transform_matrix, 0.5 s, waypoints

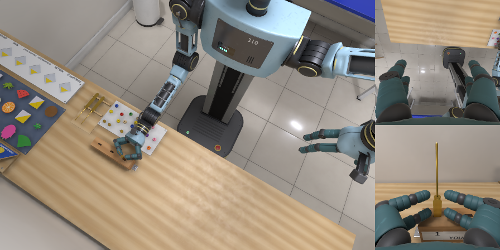R 603 -235 88, 100 -5 -5, -5 -100 0, 21, tips 19 -18 109, 19 18 109, -19 19 109, -19 -18 109. L 404 342 528, 0 0 -100, 0 -100 0, 112, tips 19 66 131, 19 -66 131, -19 -66 131, -19 66 131. Base. Camera 716 68 1078, -36 -12 -93, -47 88 6
right matrix: 0.048 -0.052 0.997 0.603 -0.002 -0.999 -0.052 -0.235 0.999 0.001 -0.048 0.088; gripper: 0.021; thumb: 0.019 -0.018 0.109; index: 0.019 0.018 0.109; middle: -0.019 0.019 0.109; ring: -0.019 -0.018 0.109
left matrix: 1.000 0.002 -0.002 0.404 0.002 -1.000 -0.002 0.342 -0.002 0.002 -1.000 0.528; gripper: 0.112; thumb: 0.019 0.066 0.131; index: 0.019 -0.066 0.131; middle: -0.019 -0.066 0.131; ring: -0.019 0.066 0.131
base: 0.000 0.000 0.000

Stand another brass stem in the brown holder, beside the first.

right matrix: 0.202 -0.052 0.978 0.550 -0.010 -0.999 -0.051 -0.232 0.979 0.001 -0.202 0.086; gripper: 0.020; thumb: 0.019 -0.019 0.109; index: 0.019 0.018 0.108
